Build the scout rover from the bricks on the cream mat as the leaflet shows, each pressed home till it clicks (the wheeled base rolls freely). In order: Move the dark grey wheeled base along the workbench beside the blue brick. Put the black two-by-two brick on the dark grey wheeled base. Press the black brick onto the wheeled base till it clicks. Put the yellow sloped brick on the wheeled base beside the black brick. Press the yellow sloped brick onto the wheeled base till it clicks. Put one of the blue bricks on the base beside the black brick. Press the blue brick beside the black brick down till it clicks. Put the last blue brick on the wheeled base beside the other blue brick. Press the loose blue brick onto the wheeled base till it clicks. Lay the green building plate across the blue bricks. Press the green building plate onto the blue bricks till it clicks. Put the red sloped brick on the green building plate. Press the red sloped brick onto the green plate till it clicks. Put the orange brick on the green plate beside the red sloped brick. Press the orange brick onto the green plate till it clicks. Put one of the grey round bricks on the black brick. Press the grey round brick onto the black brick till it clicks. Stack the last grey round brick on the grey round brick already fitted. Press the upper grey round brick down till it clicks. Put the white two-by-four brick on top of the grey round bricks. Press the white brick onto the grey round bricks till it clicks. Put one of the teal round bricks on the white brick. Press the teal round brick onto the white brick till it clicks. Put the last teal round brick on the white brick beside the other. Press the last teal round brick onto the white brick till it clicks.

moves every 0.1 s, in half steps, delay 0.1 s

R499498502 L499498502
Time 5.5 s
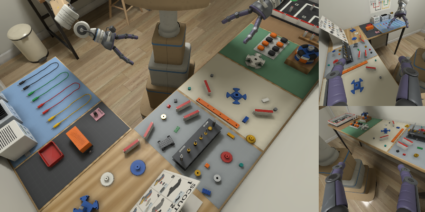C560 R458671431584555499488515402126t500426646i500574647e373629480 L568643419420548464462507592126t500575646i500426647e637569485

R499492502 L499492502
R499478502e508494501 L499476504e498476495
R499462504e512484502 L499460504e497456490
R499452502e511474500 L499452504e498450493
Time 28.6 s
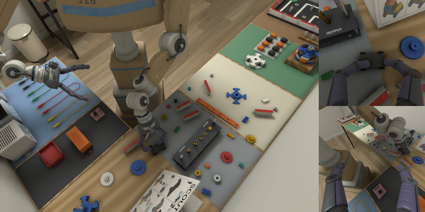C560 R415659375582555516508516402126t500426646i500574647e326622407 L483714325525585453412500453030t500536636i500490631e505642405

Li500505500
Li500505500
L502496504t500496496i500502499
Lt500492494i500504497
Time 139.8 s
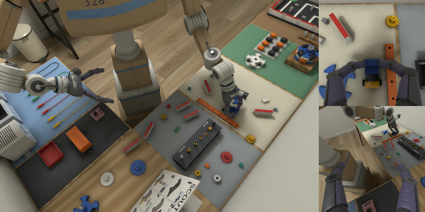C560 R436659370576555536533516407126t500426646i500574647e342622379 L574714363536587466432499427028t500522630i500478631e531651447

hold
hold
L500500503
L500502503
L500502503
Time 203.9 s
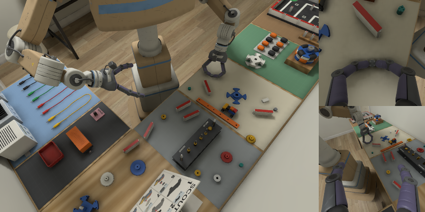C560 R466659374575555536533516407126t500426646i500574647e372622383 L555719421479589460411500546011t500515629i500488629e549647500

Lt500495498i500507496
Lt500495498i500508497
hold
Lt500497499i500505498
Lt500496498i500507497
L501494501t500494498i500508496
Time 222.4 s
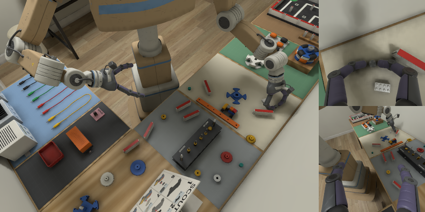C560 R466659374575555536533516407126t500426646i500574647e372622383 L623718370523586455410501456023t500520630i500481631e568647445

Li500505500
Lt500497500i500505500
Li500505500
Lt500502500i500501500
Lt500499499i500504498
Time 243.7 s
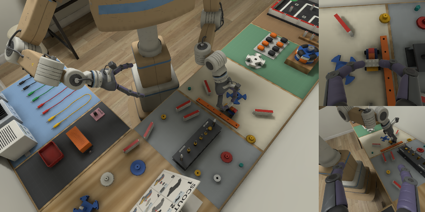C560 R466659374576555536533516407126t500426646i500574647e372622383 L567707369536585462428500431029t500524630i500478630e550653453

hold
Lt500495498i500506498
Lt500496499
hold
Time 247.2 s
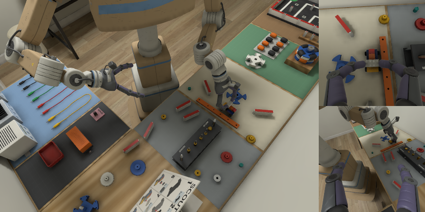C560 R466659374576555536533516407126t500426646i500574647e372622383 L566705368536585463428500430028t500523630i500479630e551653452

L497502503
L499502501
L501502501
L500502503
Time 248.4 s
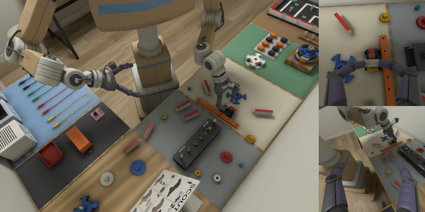C560 R466659374576555536533516407126t500426646i500574647e372622383 L566706369536586463428500430028t500523630i500479630e551653452

L500492500
hold
L500500500
L499502499
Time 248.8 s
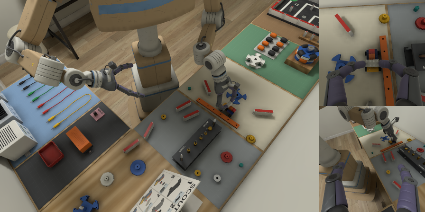C560 R466659374576555536533516407126t500426646i500574647e372622383 L566706369536585463428500430028t500523630i500479630e551653452

L500502500
L500500503
L500502503
L501502501
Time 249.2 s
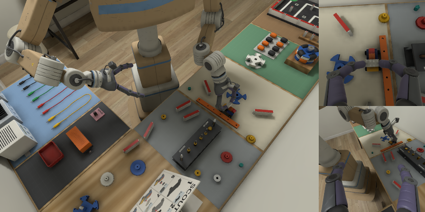C560 R466659374576555536533516407126t500426646i500574647e372622383 L566707368536585463428500430028t500523630i500479630e550653452

L503500503
L503500506
L504500507
L505498506
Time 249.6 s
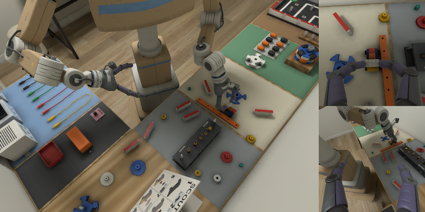C560 R466659374576555536533516407126t500426646i500574647e372622383 L566707369536585463428500430027t500523629i500479630e550653452

hold
hold
hold
hold
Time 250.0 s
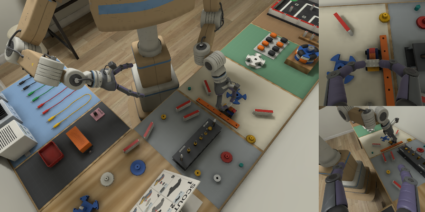C560 R466659374576555536533516407126t500426646i500574647e372622383 L566707369536585463428500430028t500523629i500479630e550653453

L503498503t500497500i500505498
Lt500499500i500502499
L501498501t500501500i500499500
L501496501t500503500i500497500
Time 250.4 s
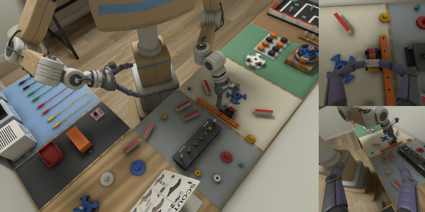C560 R466659374576555536533516407126t500426646i500574647e372622383 L566707369536586463428500430029t500524630i500479630e550653452

L500484503t500503500i500497500
L500472503
L500480503i500498500
L501492501i500498500
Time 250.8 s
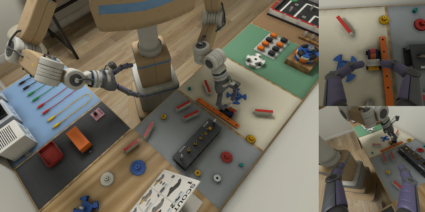C560 R466659374576555536533516407126t500426646i500574647e372622383 L566703369536585463428500430035t500527630i500475630e552652451

hold
hold
L501498499t500494500i500505500
L500498494i500505500
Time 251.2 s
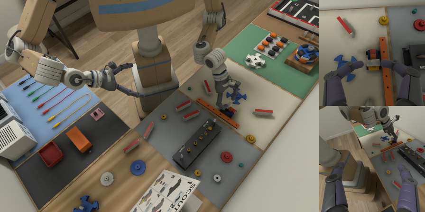C560 R466659374576555536533516407126t500426646i500574647e372622383 L566703368536586463428500430031t500524630i500476630e552652451

hold
Lt500498500i500505500
L500496503i500505500
Lt500498500
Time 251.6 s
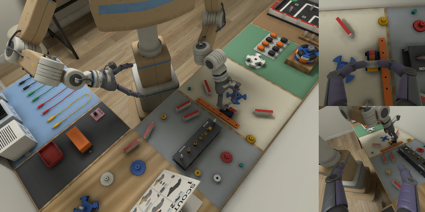C560 R466659374576555536533516407126t500426646i500574647e372622383 L566703368536585463428500430022t500521630i500482630e552652450

Lt500497500i500505500
Lt500496500i500505500
Lt500496500i500505500
Lt500496500i500505500
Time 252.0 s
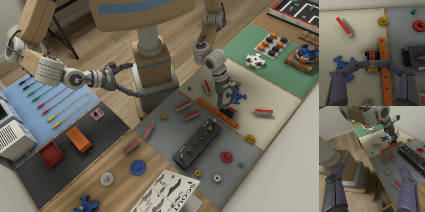C560 R466659374576555536533516407126t500426646i500574647e372622383 L566703368536585463428500430014t500517630i500487630e552652450

Lt500496500i500505500
Lt500496500i500505500
L500502503t500496500i500505500
L500508503t500496500i500505500
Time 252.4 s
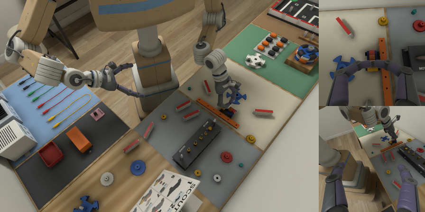C560 R466659374576555536533516407126t500426646i500574647e372622383 L566703368536586463428500430003t500512630i500492630e552652450

L501510501t500496500
L501512501t500496500
L503516503t500496500
L501520504
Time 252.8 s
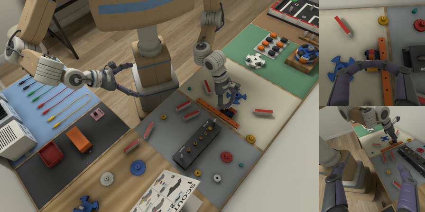C560 R466658375576555536533515407126t500426646i500574647e372622383 L566705367536585462428499430000t500507629i500494629e550652451

L503524503t500497501
L504528504t500500501i500503500
L503528506t500496498i500511496
L503526509t500492495i500517491
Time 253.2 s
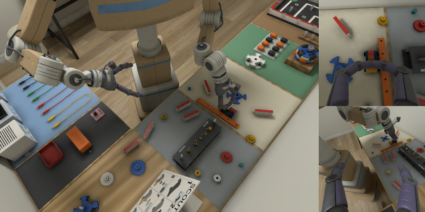C560 R466659375576555536533515407126t500426646i500574647e372622383 L566706367536585462428499430000t500506626i500494626e549653451

L501514510t500491496i500517492
L501500510
L501488507501498499500e516496494
L501480507i500516490
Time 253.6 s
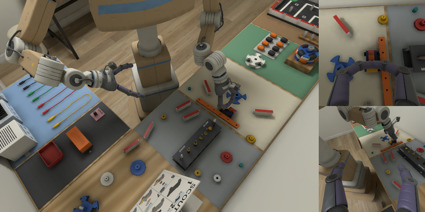C560 R466659374575555536533516407126t500426646i500574647e372622383 L566705367536586463429500430000t500507628i500496628e551652450

L501482504t500490494i500517489
Lt500489493
L500494503
Lt500489493
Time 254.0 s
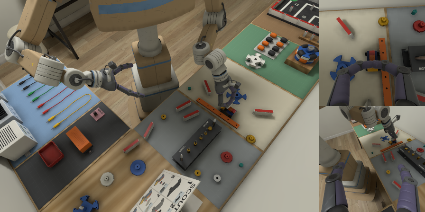C560 R466658374576555536533515407126t500426646i500574647e372622383 L566703368537585463429500430000t500506628i500496629e553652450

Li500518488
hold
L495488507500502500500t500493495i500512491
L487474515500504500500t500504499i500498498
L463474534500518500500t500515501i500484501e545494505
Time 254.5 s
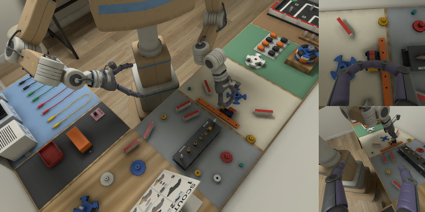C560 R466659374576555536533516407126t500426646i500574647e372622383 L564700369536585462428500431000t500508628i500496628e555651449

L436486557500534500500t500517502i500481502e566492524
L418498573501544501500t500512502e572488534
L409506582503550503500e570482534
L405510586503552503500e554482529
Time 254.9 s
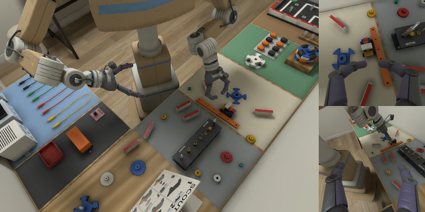C560 R466659374576555536533516407126t500426646i500574647e372622383 L548700382523586454410500456029t500523630i500478630e570649455

L402512588503552503500t500499500i500499500e529492528
L409522579503550500500t500499500i500501500e502506555
L420536569503548500500e496508575
L440540550501538501500t500499500e503502568
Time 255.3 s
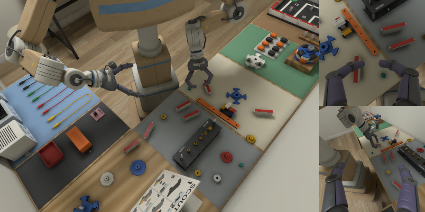C560 R466658374575555536533516407126t500426646i500574647e372622383 L530705397507586450401501488029t500523630i500477630e573649465

L472538526500522503500e510496546
L490528512500512503500
hold
L500500503
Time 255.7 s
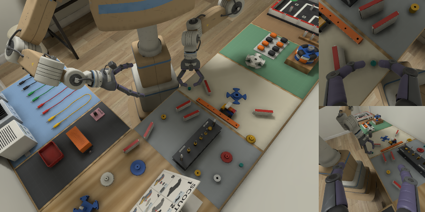C560 R466659374575555536533516407126t500426646i500574647e372621383 L524712402499587450400501503028t500522630i500478630e574648471

hold
hold
L500502503
L500508503
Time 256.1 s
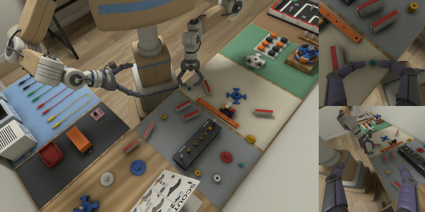C560 R466659374575555536533516407126t500426646i500574647e372621383 L524712402499587450400500503028t500522630i500478630e574648471

L500516503500502500500
L499522501
L499522501501502501500
L500516503
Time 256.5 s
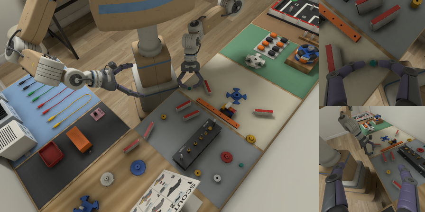C560 R466659374575555536533516407126t500426646i500574647e372621383 L524717402498587450400500504028t500522630i500478630e573648472

L500508503
hold
hold
Lt500496500i500505500
hold
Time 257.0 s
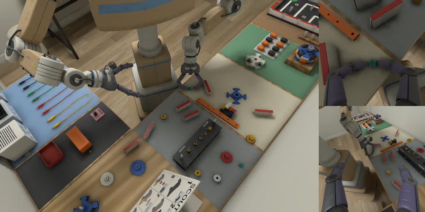C560 R466659374575555536533516407126t500426646i500574647e372621383 L524718402498587451400500504026t500521630i500478630e573648473

hold
Lt500497500i500504500
Li500504501
Lt500497501i500504501
Lt500497501i500504501
Lt500497500i500505500
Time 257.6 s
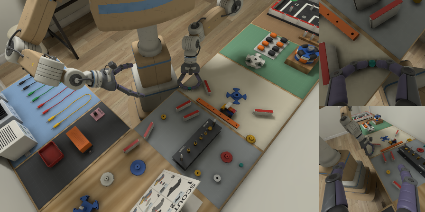C560 R466659374575555536533516407126t500426646i500574647e372621383 L524718402498587451400499504014t500516630i500485631e573648473

Lt500501500i500501500
Lt500498498i500505497
Lt500495497i500509495
Lt500493496i500511494
Lt500495498i500508496
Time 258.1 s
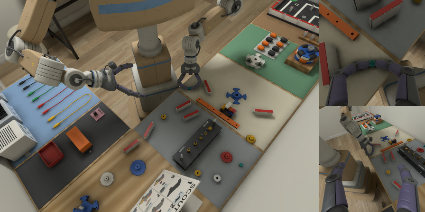C560 R466659374576555536533516407126t500426646i500574647e372622383 L524718402498587451400500504011t500515629i500488629e573648473

Lt500497499i500505498
Li500504499
hold
Lt500496499i500506498
L501494501t500495498i500508496
L501480501t500494497i500509495
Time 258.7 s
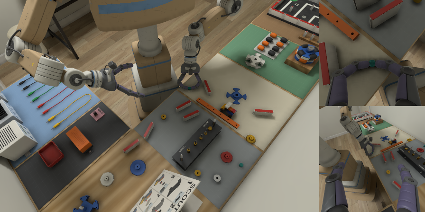C560 R466659374575555536533516407126t500426646i500574647e372622383 L524718402498587451400500504011t500515629i500487630e573648473

L504462499497506500500t500496498i500507496
L513442488499518501500t500498499i500504498
L525434474500526500500
L538448465500528500500t500497499i500505498e540478501
